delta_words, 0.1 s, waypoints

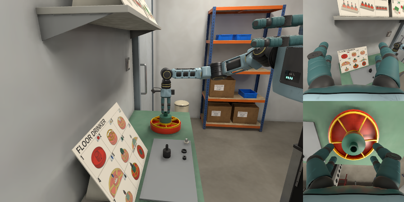R 86 423 1134, 0 100 0, 6 0 100, 88, tips 18 -52 131, 19 52 132, -19 53 131, -19 -53 131. L 238 -8 450, -89 7 45, 45 -1 89, 112, tips 19 66 131, 19 -66 131, -19 -66 131, -19 66 131. Base. Camera 560, 0 31 95, 100 1 0

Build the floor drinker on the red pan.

R up 3 tipaway 0 open 1t500499501i500500500m500500500r500500500 L right 0 B500500500
